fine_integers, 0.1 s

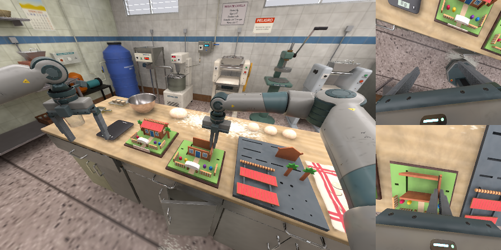R 627 -187 105, 0 0 -100, -46 -89 0, 6. L 575 366 252, 0 0 -100, 0 -100 0, 128. Base. Camera 144 -7 593, 81 -7 -58, -9 -100 0
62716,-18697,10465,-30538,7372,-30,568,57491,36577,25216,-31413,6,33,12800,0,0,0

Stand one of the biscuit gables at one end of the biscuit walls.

62721,-18722,10381,-30530,7369,-24,1668,57511,36575,25201,-31407,5,22,12800,-15,3,3
